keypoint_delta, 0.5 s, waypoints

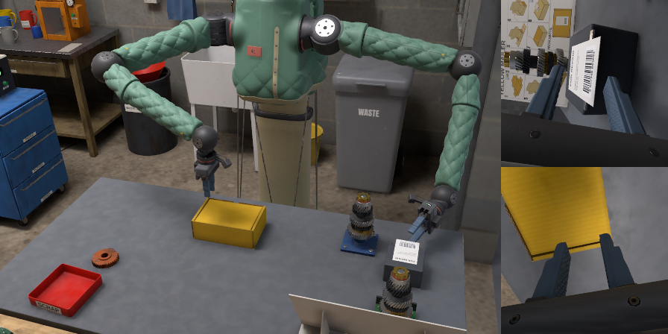R -190 1012 1556, -1 100 -2, -30 -3 -95, 33. L 506 1120 1397, -68 27 -68, 19 96 19, 44. Base. Camera 2032, -2 51 86, 100 4 0

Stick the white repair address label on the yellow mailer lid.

R500500501498501495501501504 L485507485499500500499500500 B500500500
